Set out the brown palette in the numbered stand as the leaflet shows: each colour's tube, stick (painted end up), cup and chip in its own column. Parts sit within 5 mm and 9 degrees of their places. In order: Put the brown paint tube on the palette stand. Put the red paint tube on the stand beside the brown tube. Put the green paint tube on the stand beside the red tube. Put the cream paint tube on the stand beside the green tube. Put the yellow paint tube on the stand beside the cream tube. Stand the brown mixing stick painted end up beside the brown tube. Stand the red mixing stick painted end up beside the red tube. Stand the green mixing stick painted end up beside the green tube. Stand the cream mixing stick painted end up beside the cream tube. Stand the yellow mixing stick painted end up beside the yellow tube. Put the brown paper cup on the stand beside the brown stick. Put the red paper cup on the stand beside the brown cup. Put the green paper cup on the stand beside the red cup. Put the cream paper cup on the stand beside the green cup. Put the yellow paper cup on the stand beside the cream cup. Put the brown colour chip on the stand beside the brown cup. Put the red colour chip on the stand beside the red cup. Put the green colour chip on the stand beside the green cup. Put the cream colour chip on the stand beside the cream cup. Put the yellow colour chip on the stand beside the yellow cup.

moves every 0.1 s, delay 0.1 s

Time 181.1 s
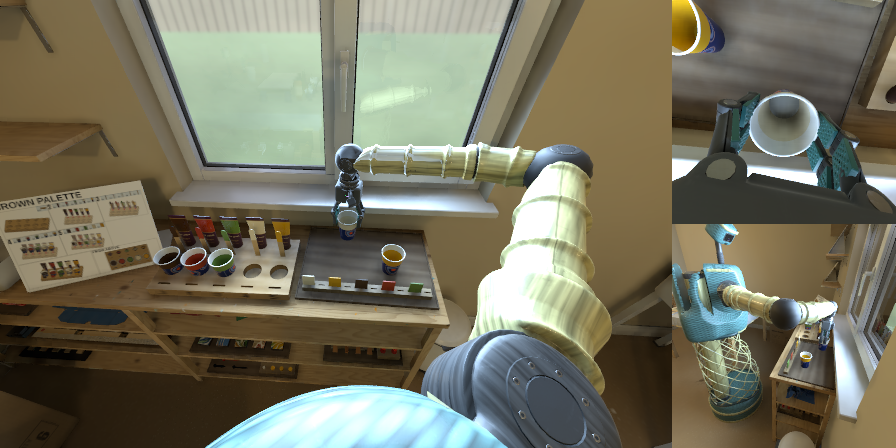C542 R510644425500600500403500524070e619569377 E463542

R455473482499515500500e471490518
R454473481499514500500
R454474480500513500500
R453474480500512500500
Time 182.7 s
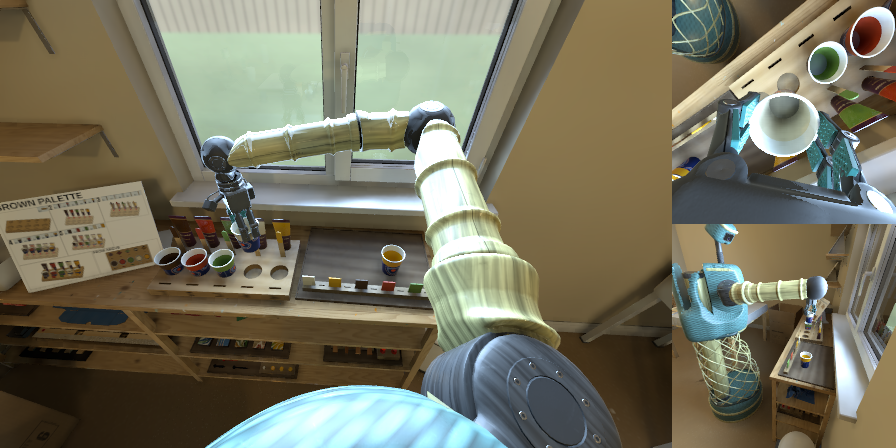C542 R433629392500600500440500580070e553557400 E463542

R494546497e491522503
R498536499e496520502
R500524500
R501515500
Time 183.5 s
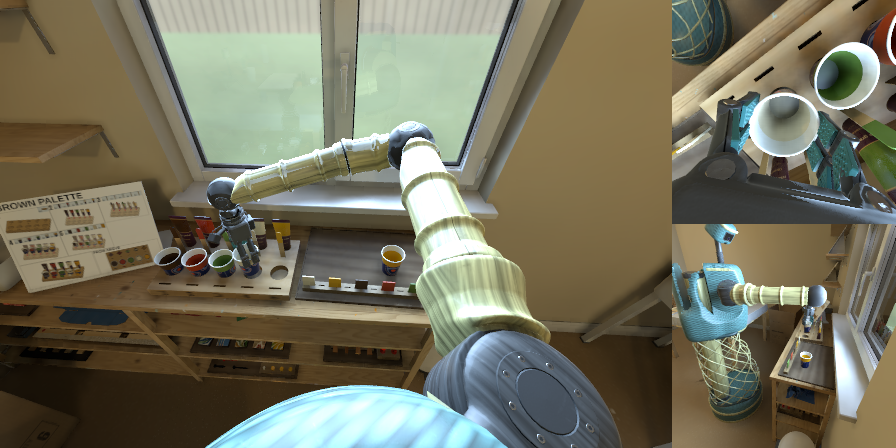C542 R430653391500600500439500580070e547568401 E463542

hold
hold
hold
R500506501500500499500e499507500
R501513502500500498500
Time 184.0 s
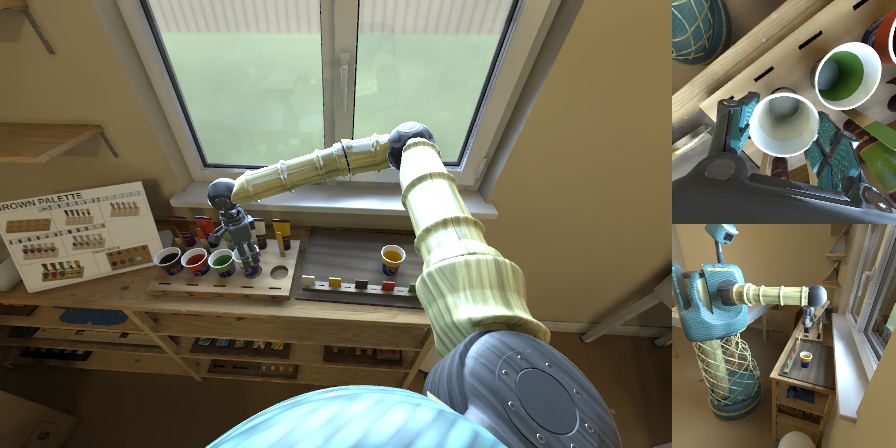C542 R430653391500600500439500579070e547567401 E463542

R501517501
R499516500
R499513499
R499508499
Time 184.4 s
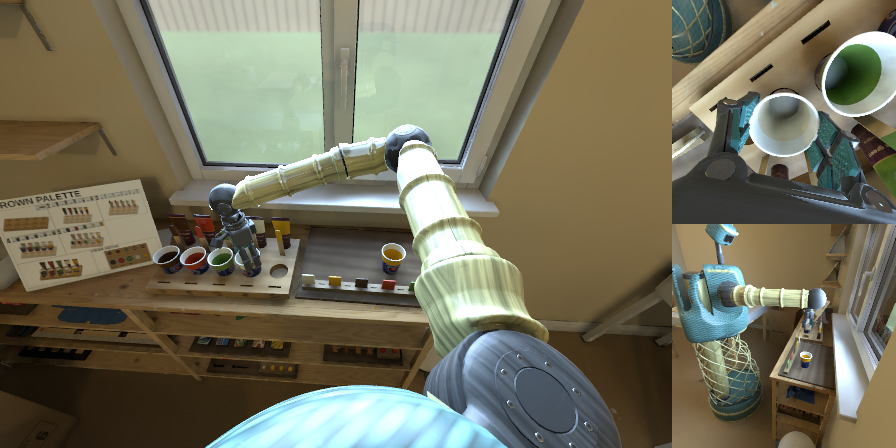C542 R430659391501600500439501579070e545569401 E463542

hold
R501501500
hold
hold
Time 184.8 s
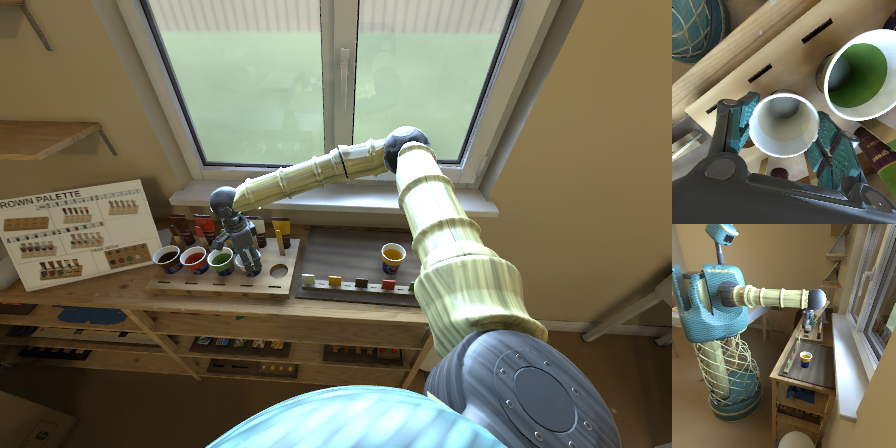C542 R430660391501600500439501579070e545570401 E463542

R500500499500500500514
hold
hold
hold
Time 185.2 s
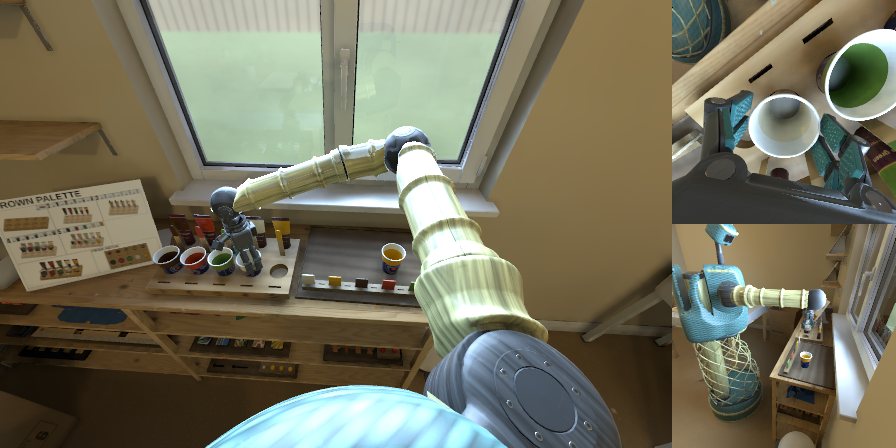C542 R430660391501600500439501579084e545570401 E463542

R499498500
R499490500
R500480500
R502466500
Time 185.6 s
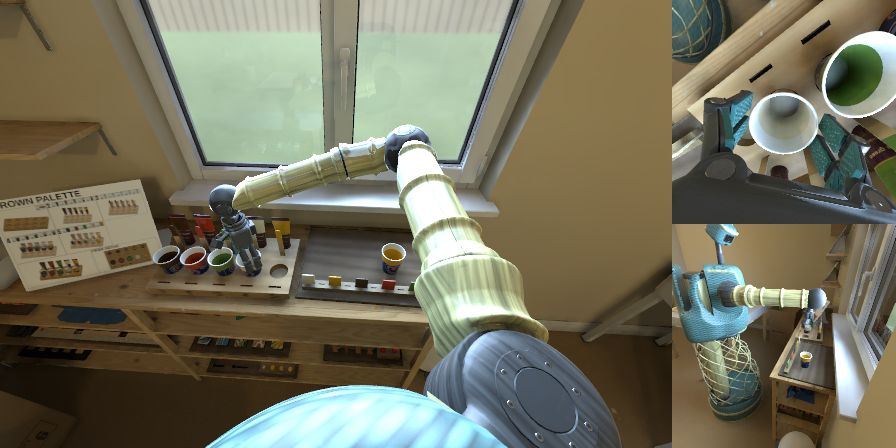C542 R430658391501600500439501579084e545569401 E463542

R504454499e510480498
R511448499e518481498
R521450501
R532456502
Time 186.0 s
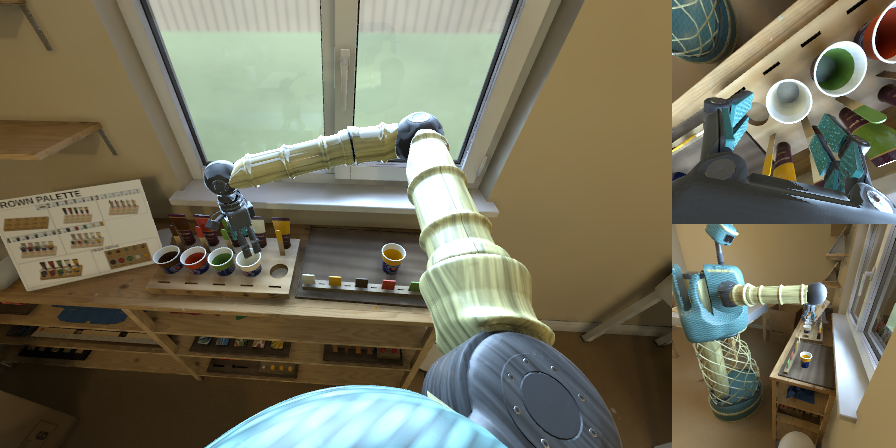C542 R434639391501600500439500579084e550563400 E463542

R542466502
R549476502
R553485503499500500514
R556494503e556507486
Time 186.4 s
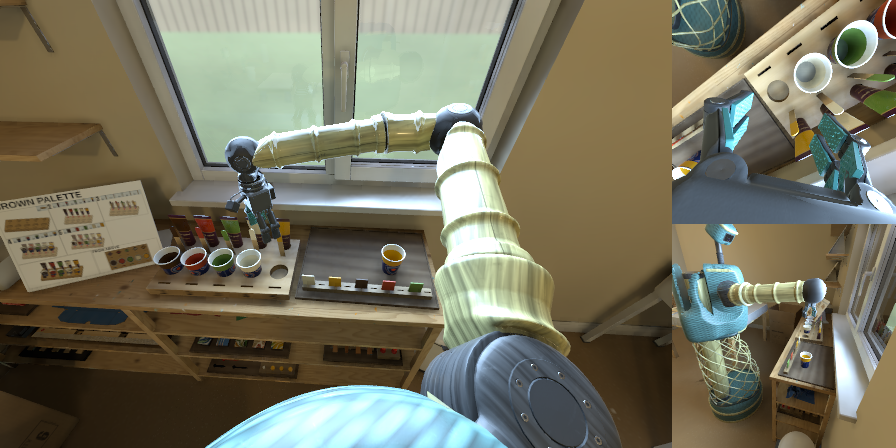C542 R452626392500600500439500579084e569556397 E463542

R557500503e555512484
R557505503500500499500
R556508503
R556512502
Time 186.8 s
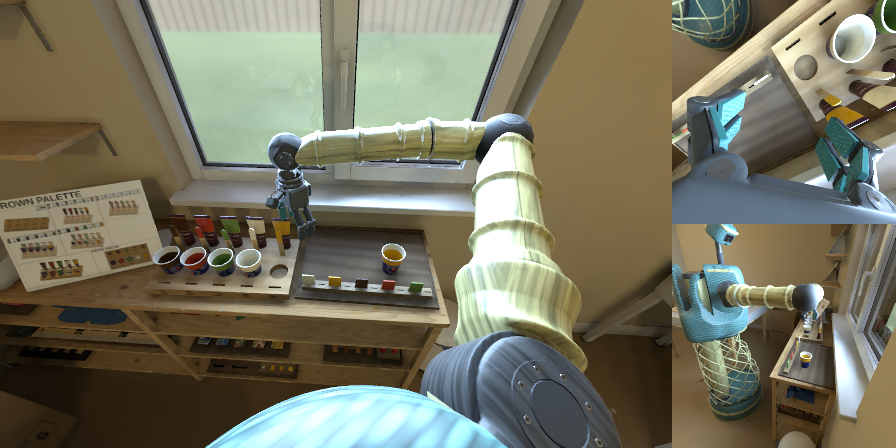C542 R476625394500600500439500579098e593559390 E463542

R555513502
R555514503
R555515503
R554516503
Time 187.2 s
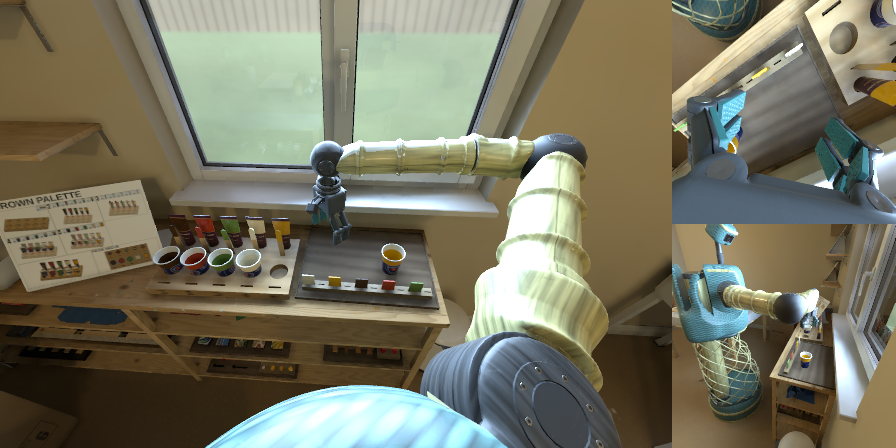C542 R500631395500600500439500579098e616565379 E463542

R553516502
R553517502
R553518502500500500500
R552519502
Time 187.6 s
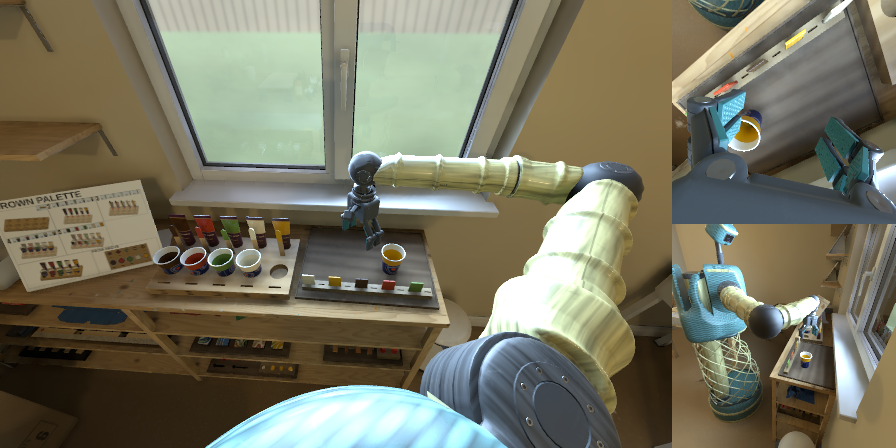C542 R523639397500600500439500579098e636573363 E463542

R551520502
R545522502
R538523501
R524520501
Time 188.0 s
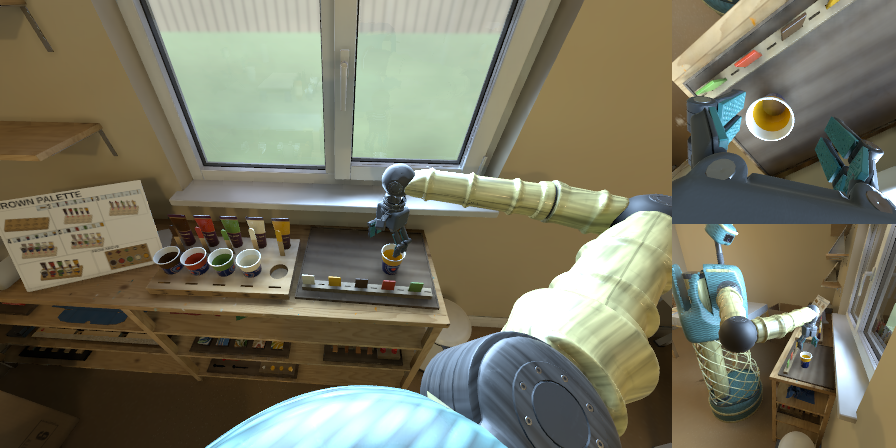C542 R544648398500600500439500579098e651580345 E463542

R512515501
R503509500
R500505499
R499502499
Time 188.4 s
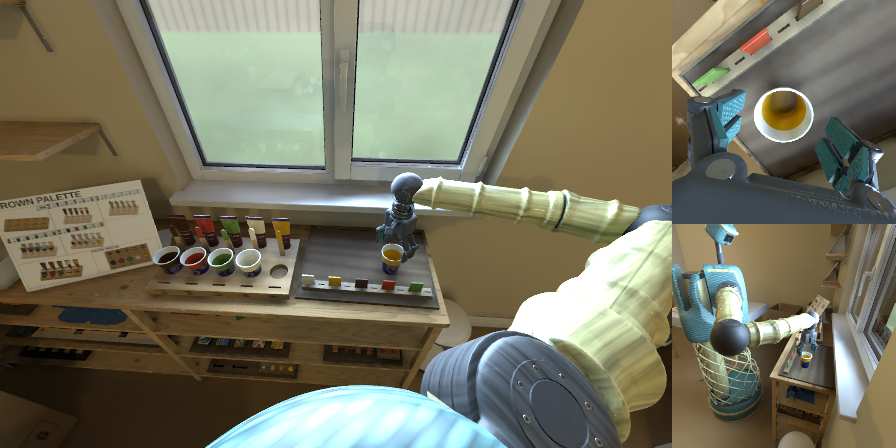C542 R549654399500600500439500579098e654582340 E463542

hold
hold
hold
hold
R500504500500500500493
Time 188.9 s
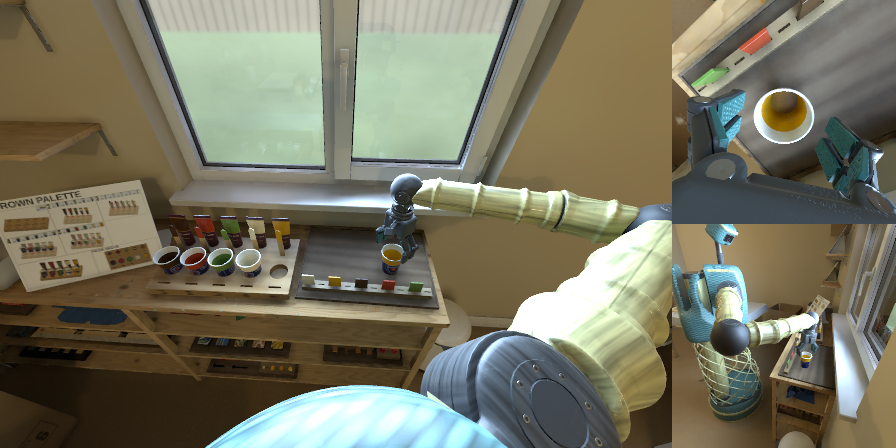C542 R549654399500600500439500579098e654582340 E463542

R500510500
R500513500
R500513500
R500510500
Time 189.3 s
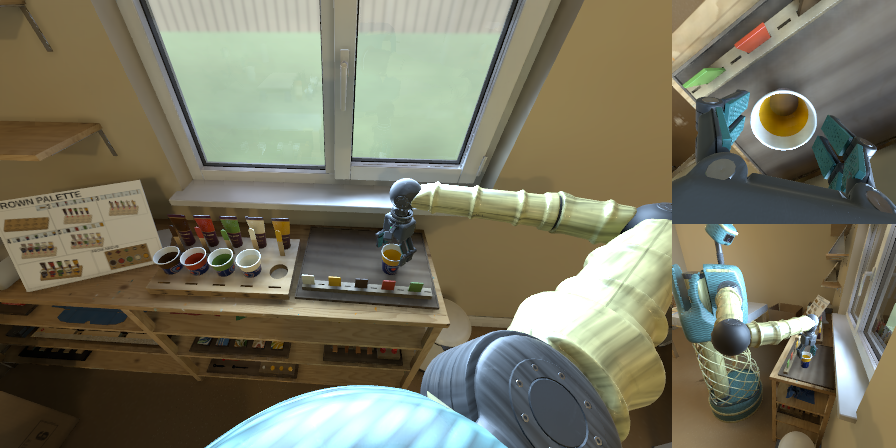C542 R550659399500600500439500579091e654582341 E463542

R499506499
hold
hold
R500499500500500500479
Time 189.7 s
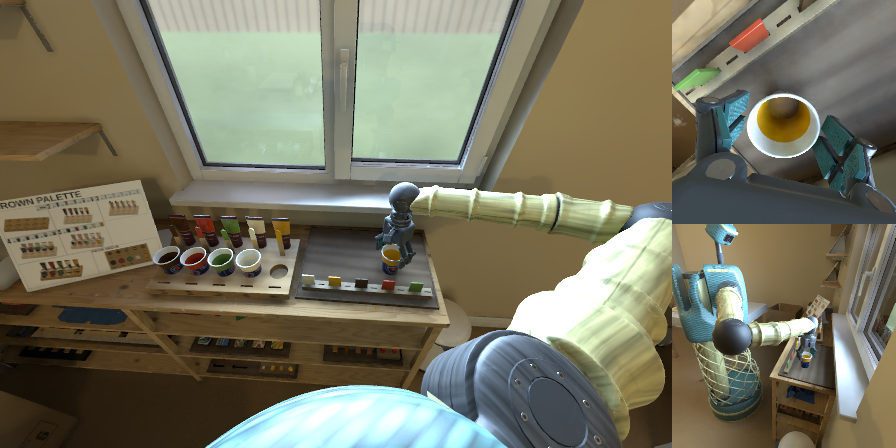C542 R549661399500600500439500579091e653582341 E463542

hold
hold
hold
hold
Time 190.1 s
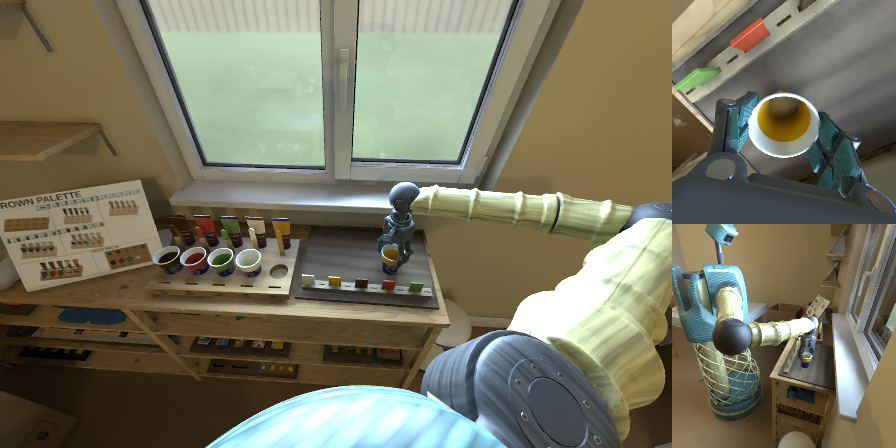C542 R549661399500600500439500579072e653582341 E463542

hold
R499492500
R496483499
R483476498
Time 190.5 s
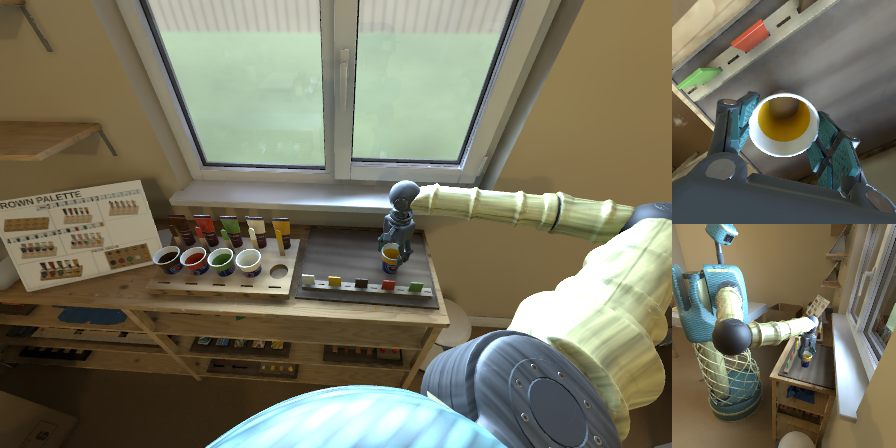C542 R549659399500600500439500579071e653582341 E463542

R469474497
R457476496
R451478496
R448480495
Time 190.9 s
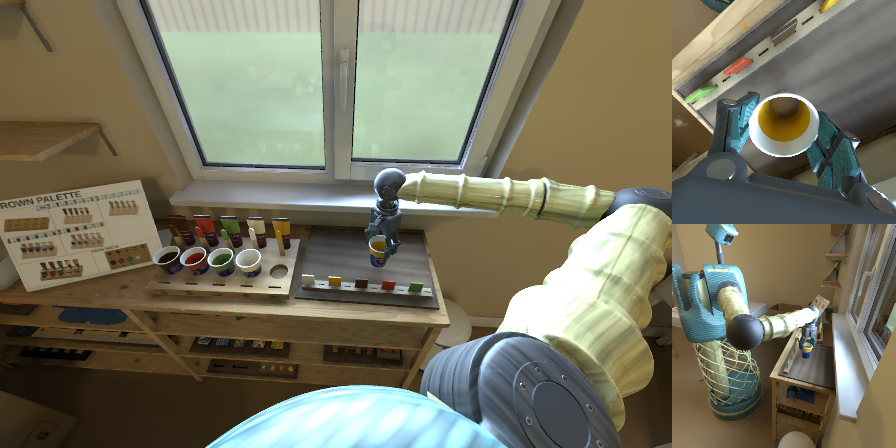C542 R535649397500600500439500579071e648579349 E463542

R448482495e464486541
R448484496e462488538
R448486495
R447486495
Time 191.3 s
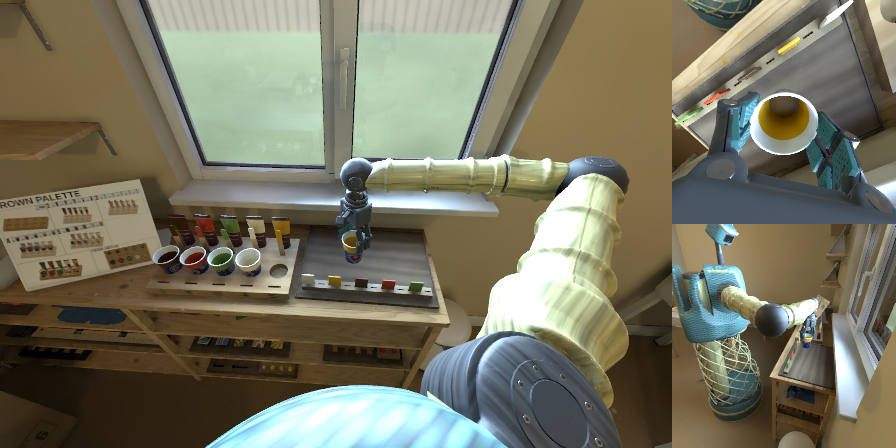C542 R513641395501600500439501579071e632572367 E463542

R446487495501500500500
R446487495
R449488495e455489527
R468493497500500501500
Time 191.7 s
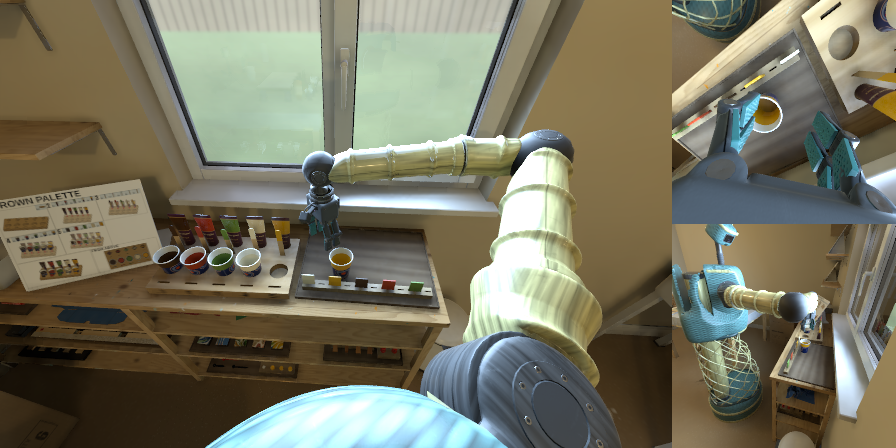C542 R490635393501600500439500579070e612565382 E463542

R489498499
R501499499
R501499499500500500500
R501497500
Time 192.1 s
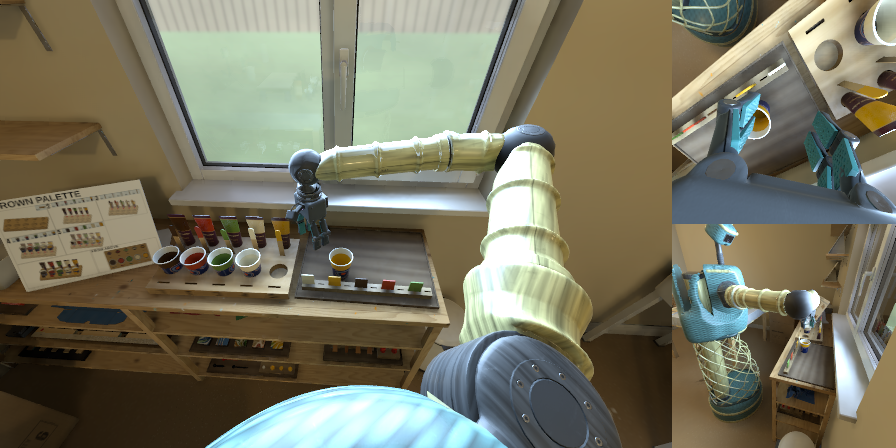C542 R484634393501600500439500580070e604564386 E463542

R505494500
R517498499
R528508499500500501528
R535520500
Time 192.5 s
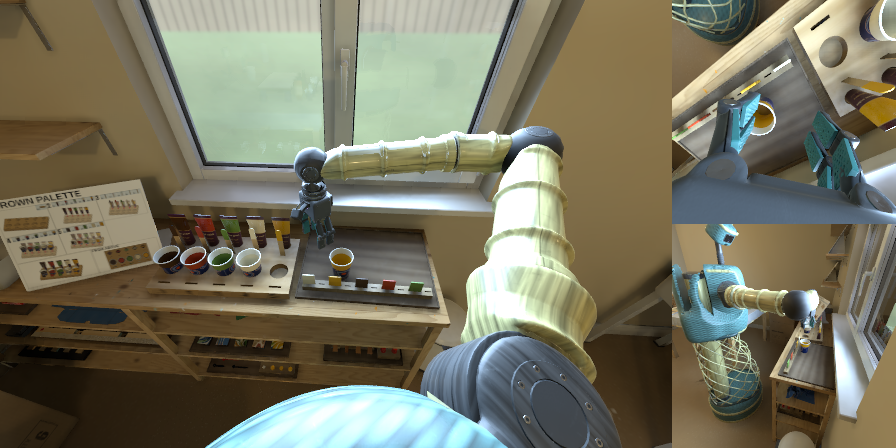C542 R490634393501600500439500579071e607564384 E463542

R537528500
R531532500500499500500
R522532499
R512525499
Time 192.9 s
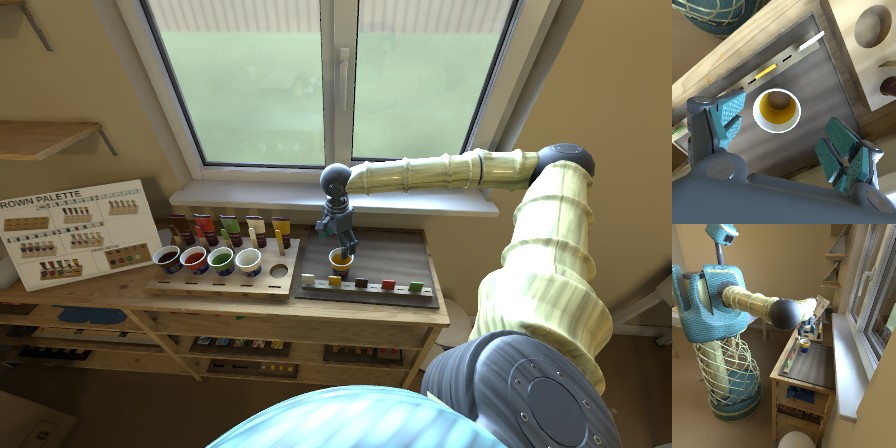C542 R502644393500600500439500579098e621569376 E463542

R505518499
R501511500
R500506500
hold
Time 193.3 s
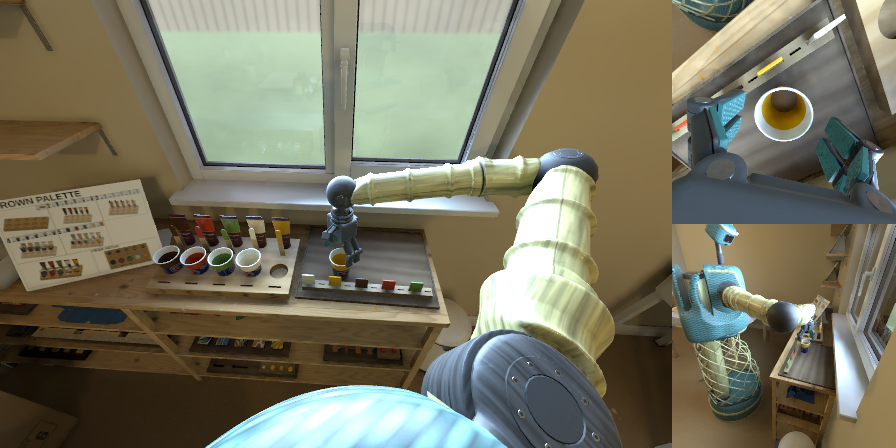C542 R506653393500600500439500579098e623572374 E463542

R499500499
hold
hold
hold
R499505499500500500493
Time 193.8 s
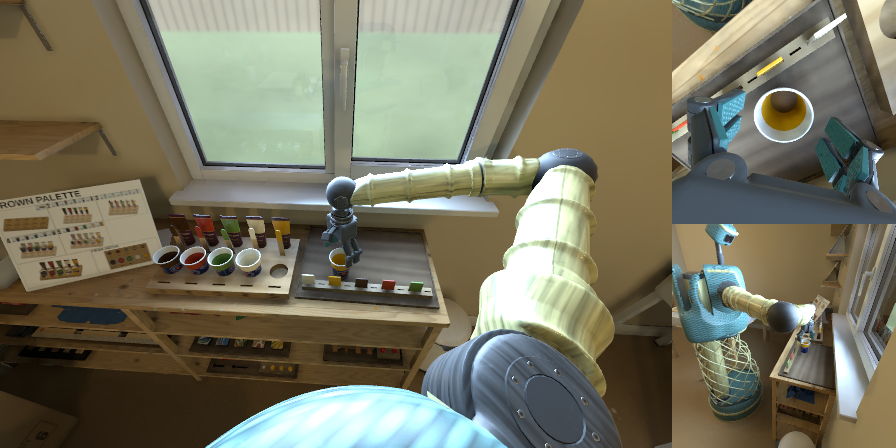C542 R506653393500600500439500579098e623572374 E463542

R499510499
R499514500500501500500
R499514500
R500511500
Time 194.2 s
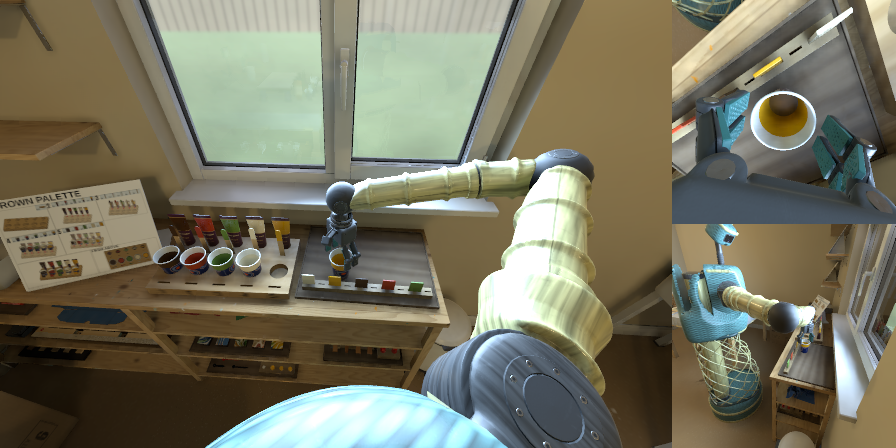C542 R506658393500600500439500580091e622572375 E463542

R500506499
R500502499500500500500
hold
R499500500500500500479
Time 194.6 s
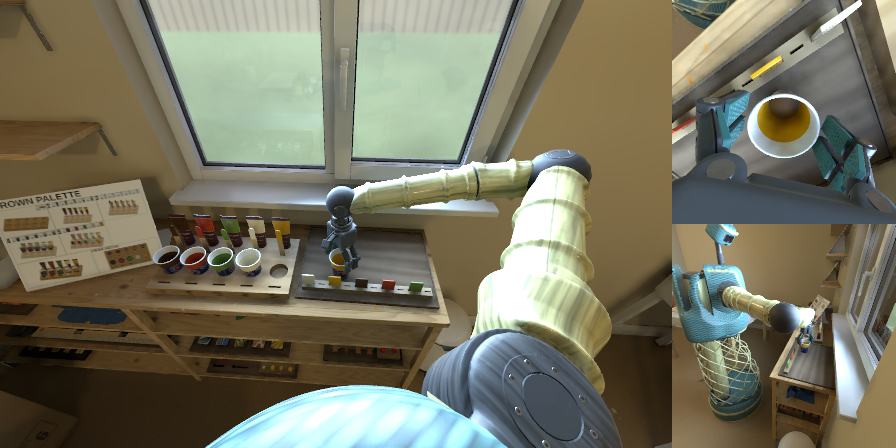C542 R506661393500600500439500580091e621573376 E463542

hold
hold
hold
hold
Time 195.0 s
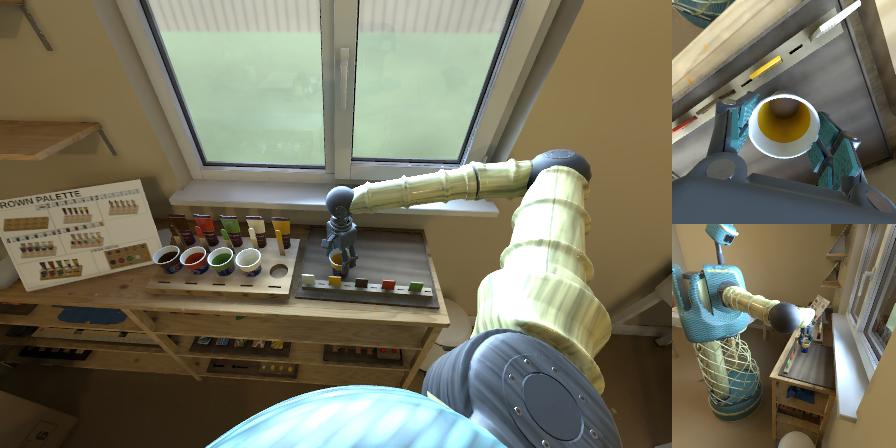C542 R505661393500600500439500580072e621573376 E463542

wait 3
R501500499
hold
R500500500
hold
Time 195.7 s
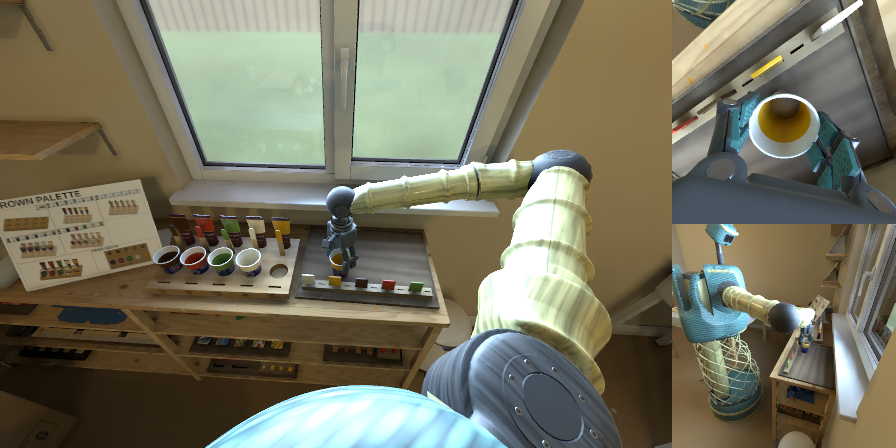C542 R506661393500600500439500580071e621573375 E463542

hold
R499492499
R497482499
R488471499e494496504
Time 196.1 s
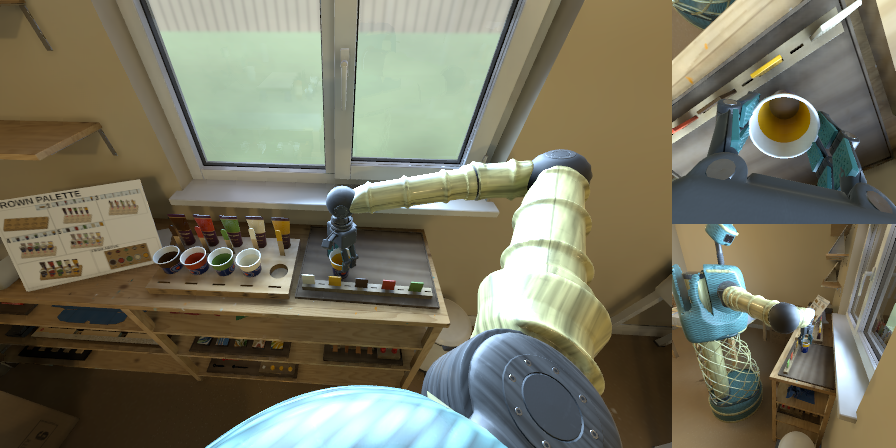C542 R506660393500600500439500580071e622573375 E463542

R476465498e482493512
R463469497
R453475497
R449482497
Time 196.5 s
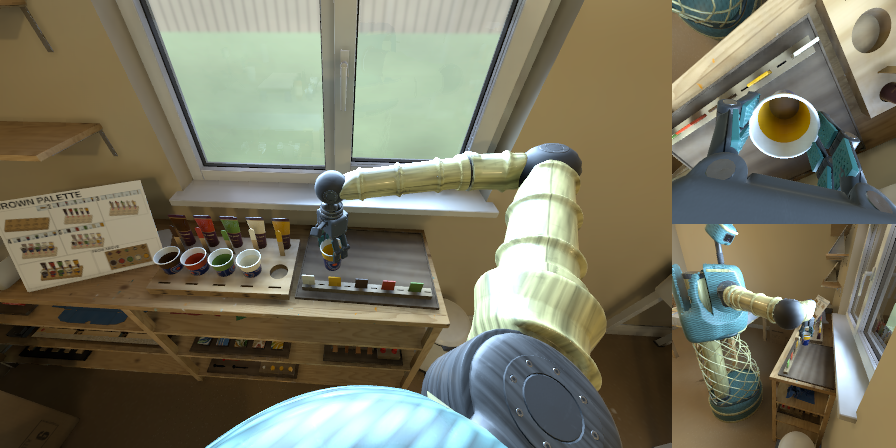C542 R496648392500600500439500580071e615570380 E463542

R448486497
R447490497
R446494496
R448502496501500500500e446499518
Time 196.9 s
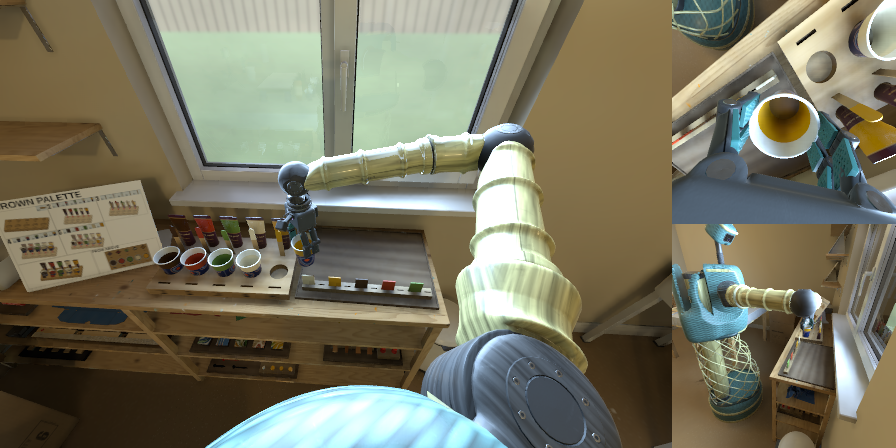C542 R474641391500600500439500580071e593564391 E463542

R453510497e452504515
R467518498e465507510
R482521499e480506505
R494520499
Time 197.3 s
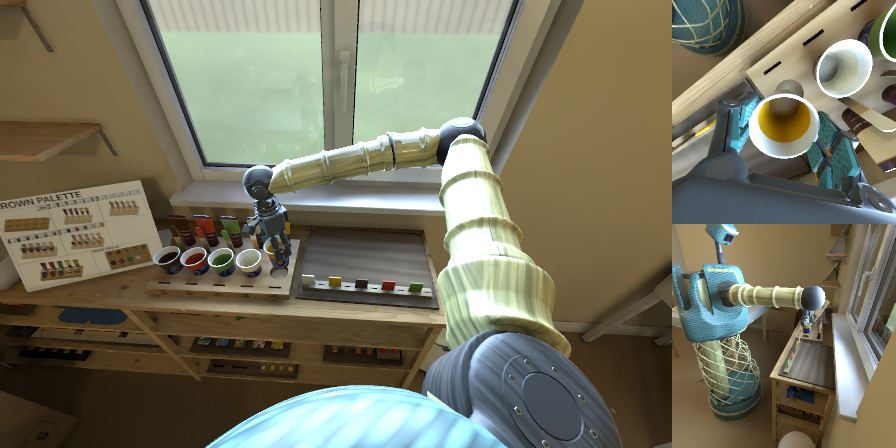C542 R455645390501600500439501580071e573564397 E463542

R499513500
R500508500
R500505499
hold
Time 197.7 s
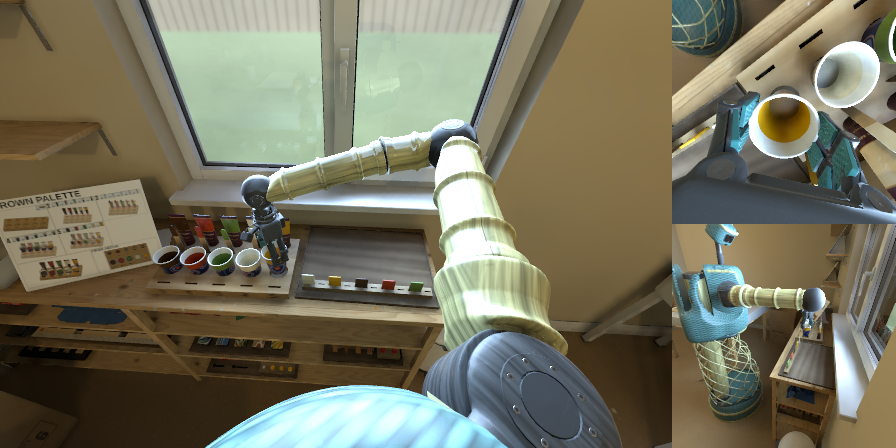C542 R453650390501600500439500580071e570565398 E463542

R500500500
hold
hold
hold
R499507500499500500500
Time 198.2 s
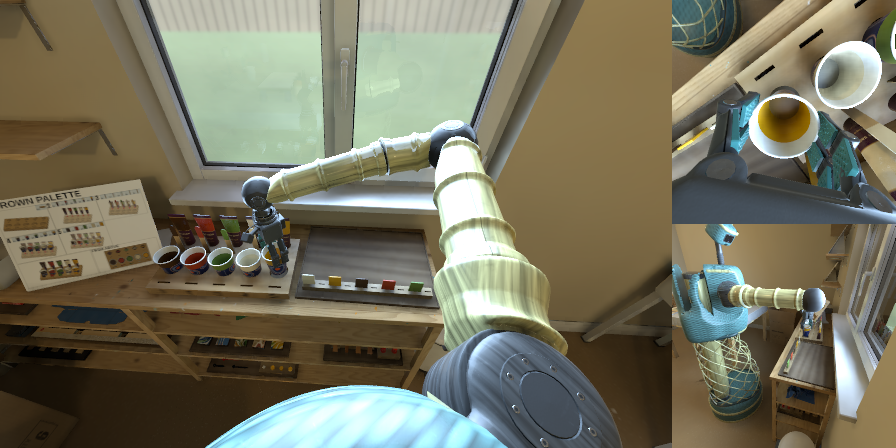C542 R453651390500600500439500580071e570566398 E463542

R499514501498500501500
R500518501
R500518500
R500514499
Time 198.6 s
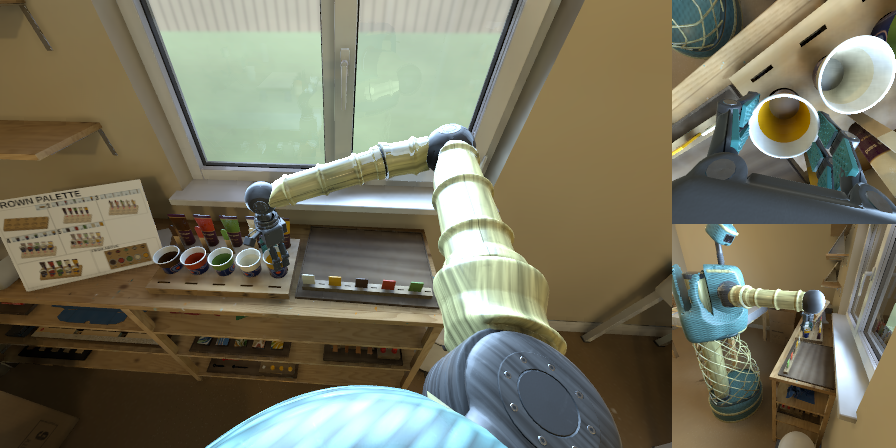C542 R453656390499600498439501580071e570568398 E463542

R499508499
R500504500
R500501500
hold
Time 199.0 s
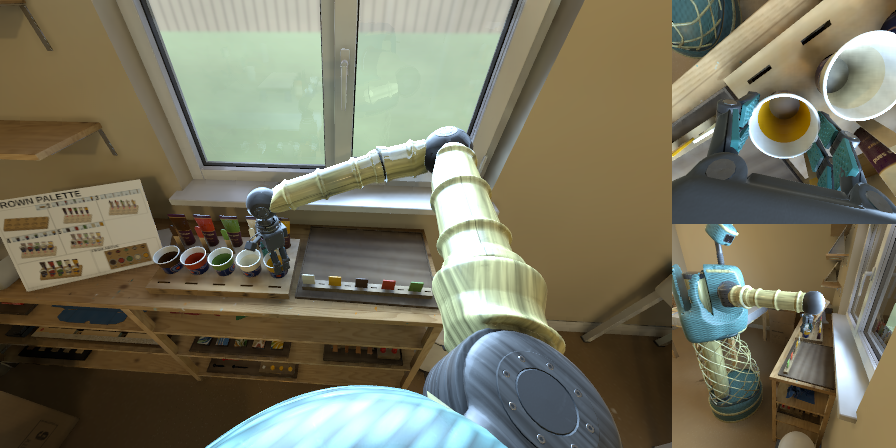C542 R453661390499600499439501580071e569570399 E463542

hold
R500500499500500500513
hold
hold
R500499500
